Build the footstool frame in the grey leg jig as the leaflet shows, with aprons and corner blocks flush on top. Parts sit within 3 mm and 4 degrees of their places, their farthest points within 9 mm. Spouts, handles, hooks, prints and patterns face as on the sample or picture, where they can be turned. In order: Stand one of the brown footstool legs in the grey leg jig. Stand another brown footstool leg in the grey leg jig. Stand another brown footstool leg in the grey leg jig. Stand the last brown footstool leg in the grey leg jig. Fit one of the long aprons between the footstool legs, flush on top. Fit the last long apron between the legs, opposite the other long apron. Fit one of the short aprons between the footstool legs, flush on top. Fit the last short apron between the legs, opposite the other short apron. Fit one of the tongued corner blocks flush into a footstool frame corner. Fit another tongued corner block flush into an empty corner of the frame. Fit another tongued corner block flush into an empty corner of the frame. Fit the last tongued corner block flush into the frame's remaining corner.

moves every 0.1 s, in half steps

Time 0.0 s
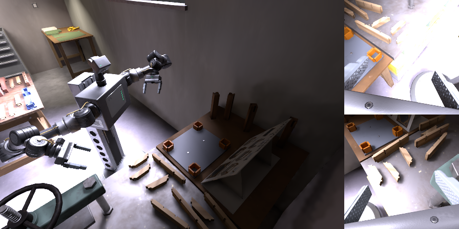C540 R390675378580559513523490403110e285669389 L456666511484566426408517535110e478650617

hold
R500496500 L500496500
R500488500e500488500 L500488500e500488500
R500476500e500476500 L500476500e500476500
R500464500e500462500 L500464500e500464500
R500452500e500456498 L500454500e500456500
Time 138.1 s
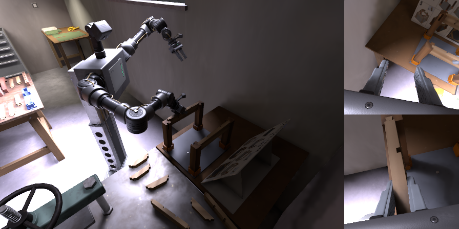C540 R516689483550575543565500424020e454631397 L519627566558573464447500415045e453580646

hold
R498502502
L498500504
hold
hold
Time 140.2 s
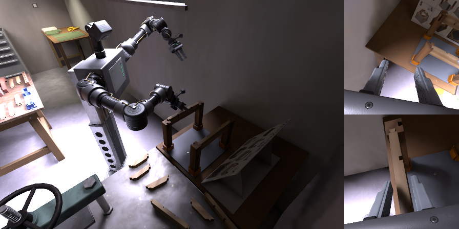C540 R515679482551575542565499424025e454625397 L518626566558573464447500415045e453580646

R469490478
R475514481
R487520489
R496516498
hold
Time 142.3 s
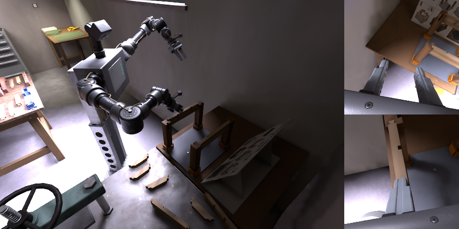C540 R510682479551574543565499424000e451627392 L518626566558573464447500415045e453580646

R489558489
R491562489
R491566489
R493570490
R508506496500500502500 L510504495
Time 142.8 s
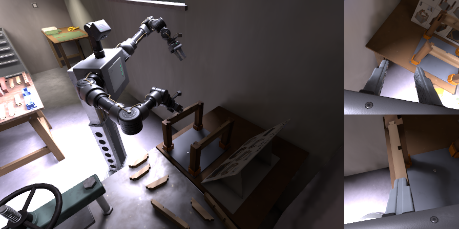C540 R510682479553573544565499424000e450628392 L517626566558573464447500415045e453580646

R508506496500500502500
R508506496500500502500
hold
hold
hold
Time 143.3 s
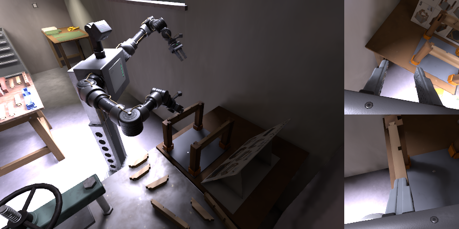C540 R511681479553573544565499424000e450628392 L518626565558573464447500415045e453580646

hold
hold
R502510500498500504500
R500510502496500508500
R500496504
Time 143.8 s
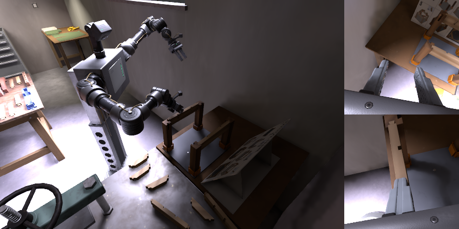C540 R511681479551574543565500424000e451627393 L518626566558573464447500415045e453580646

R502482504
R502480502
hold
hold
R500498500502500498500
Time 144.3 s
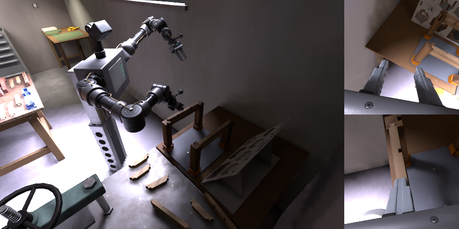C540 R511679479550576542565500424000e452625394 L518626566558573464447500415045e453580646

hold
hold
hold
R488494491
R477488483
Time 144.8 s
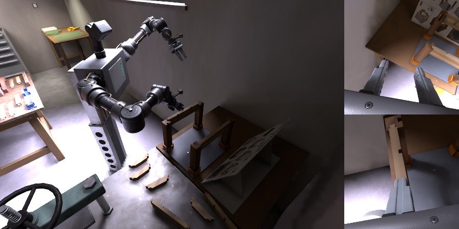C540 R511679479550575543565500424000e451625393 L519627566558573464447500415045e453580646

R466486470
R456494461
R456504461
R462512466
R475518479
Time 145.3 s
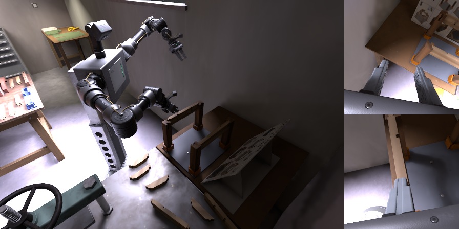C540 R501678471551575543565500424000e443625384 L518626566558573464447500415045e453580646

R487520489
R496514498
R500506500
hold
hold
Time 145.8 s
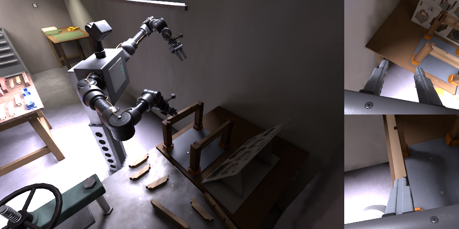C540 R500680470550575543565500424000e441627383 L518627566558573464447500415045e453580646

hold
R500502500
R500508500
R498512500498500500500
R496512498498500502500
R496514498
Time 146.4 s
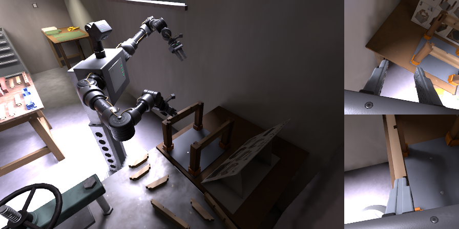C540 R500681470550575543565500424000e441627383 L518626566558573464447500415045e453580646

R494520496498498504500
R492524494496498506500
R492528494
R490532491494500508500
R491538489
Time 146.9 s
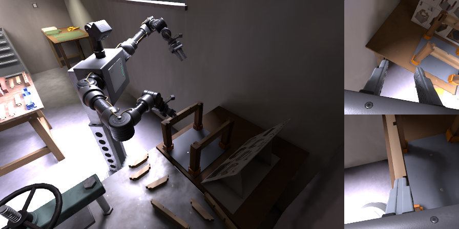C540 R498684469549577541565499424000e441628383 L518627566558573464447500415045e453580646

R498526496e504502504
R492528496496498506500
R490530491
R490536491
R490540491
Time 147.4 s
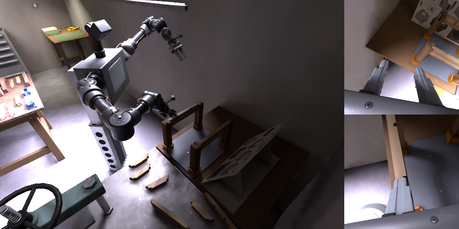C540 R499684470550576542565498424000e441628383 L518626566558573464447500415045e453580646

R492544492
R492550494495500510500
R492554494
R492556494
R494556494
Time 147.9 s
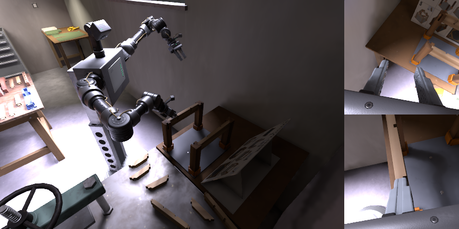C540 R499684470551575542565498424000e441629383 L517626566558573464447500415045e453580646

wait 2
R498534498497500510500
R502514500500500506500
R504496502500500504500
R504480502
R502478502500500502500
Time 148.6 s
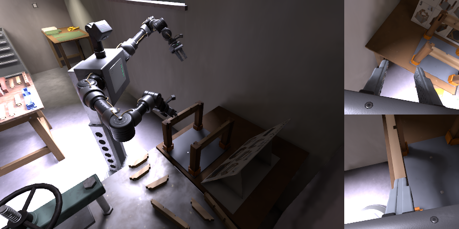C540 R500682470550575543565500424000e441628383 L519627565558573464447500415045e453580646

hold
hold
hold
hold
hold
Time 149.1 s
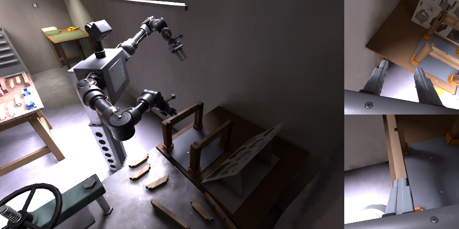C540 R500681470550575543565500424000e441626383 L518626566558573464447500415045e453580646

hold
R500500500
hold
hold
hold
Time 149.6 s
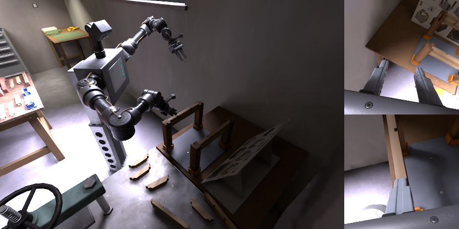C540 R500681470550575543565500424000e441626383 L518626566558573464447500415045e453580646

R498482496
R495468486500502500500
R492472456500508500500
R488496425498516502540
R485522401498524504540
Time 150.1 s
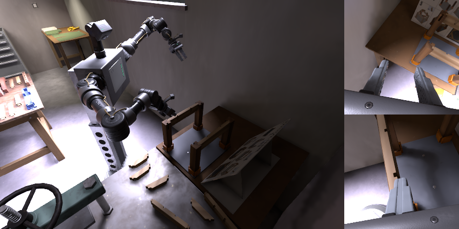C540 R498677460552576538560500420000e436624379 L518627566558573464447500415045e453580646

R486540391498530504540e432508454
R488548391498534504540
R488548391496534506538
R488548395498534506500
R488548393498534506500
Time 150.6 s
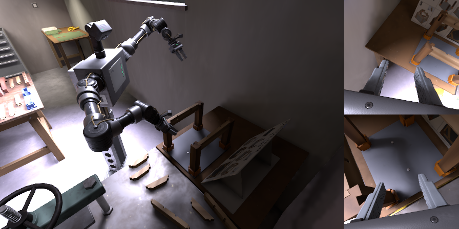C540 R495689434557579522535500406057e421627369 L518627566558573464447500415045e453580646

R486548391498536504500
R486548389498536504500
R486550391498536506500
R486548393500534506500
R486546395500534506500
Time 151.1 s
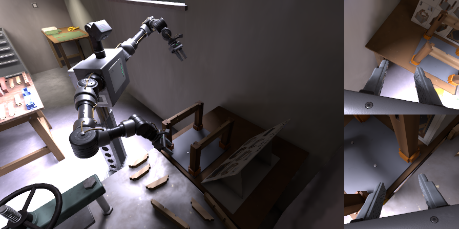C540 R492701407557582504506500400057e407630364 L518627566558573464447500415045e453580646

R484548393500534506500
R484548393500534506500e470500492
R484548393500534504500
R484546391500536504500
R482548393500536506500
